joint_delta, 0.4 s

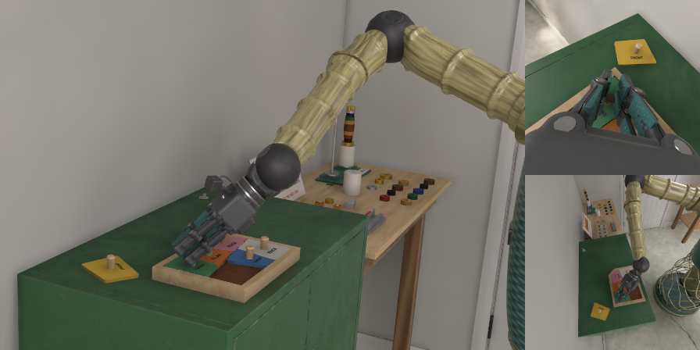R joints 112 26 57 114 46 42 85, 772 77 961, 61 37 -70, 52 -86 0, 15. Torso joints 640. Base. Camera 163 1401 1512, 32 -91 -26, -94 -35 6

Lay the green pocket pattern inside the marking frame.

R484509507506458506520485 B500500500
